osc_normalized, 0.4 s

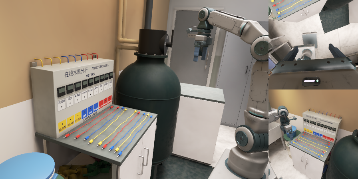R 392 -127 509, 0 0 -100, 0 -100 0, 110. Base. Camera 39 901 605, 59 -76 -28, -78 -62 7

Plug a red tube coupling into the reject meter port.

[0.000, 0.000, 0.000, 0.000, 0.000, 0.000, -1.00, 0.064, 0.000, -0.023]
